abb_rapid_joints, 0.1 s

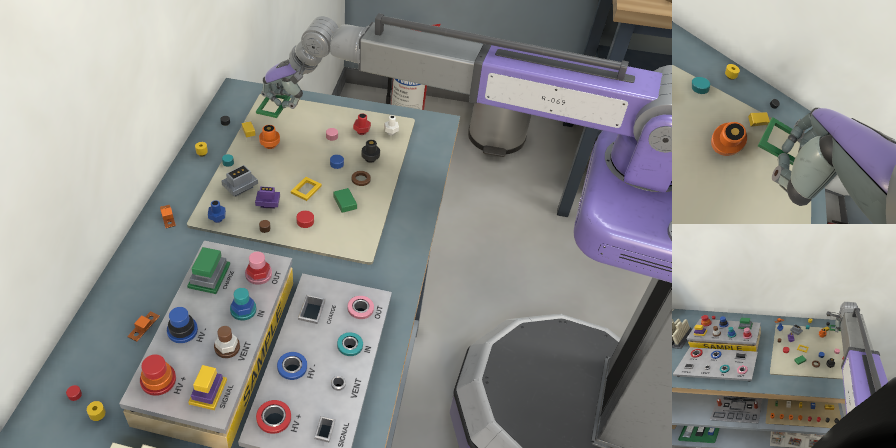R joints 1 88 218 -4 -56 6, 845 -5 67, -8 0 -100, 99 -11 -8, 0, tips 17 38 104, 20 55 103, 7 33 77, -8 29 70, -17 31 62. Torso joints 696. Base. Camera 230 1204 1086, 25 -64 -72, -93 -38 1
MoveAbsJ [0.8,88.4,217.5,-3.7,-55.8,6.4], vmax, fine, tool0;
g_MoveTo 0.0;
Set_thumb [17.5,38.3,103.7];
Set_index [19.7,55.1,103.0];
Set_middle [6.7,33.2,76.8];
Set_ring [-8.1,28.8,69.9];
Set_little [-16.9,30.6,61.7];
Set_torso [695.7];
Set_base [0.0,0.0,0.0];

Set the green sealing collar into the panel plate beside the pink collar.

MoveAbsJ [-2.5,89.7,191.6,-4.7,-57.4,8.8], vmax, fine, tool0;
g_MoveTo 0.1;
Set_thumb [18.0,41.3,102.0];
Set_index [20.1,52.8,101.6];
Set_middle [6.7,33.2,76.6];
Set_ring [-8.3,28.8,69.2];
Set_little [-16.1,30.8,62.3];
Set_base [-0.1,0.0,0.0];
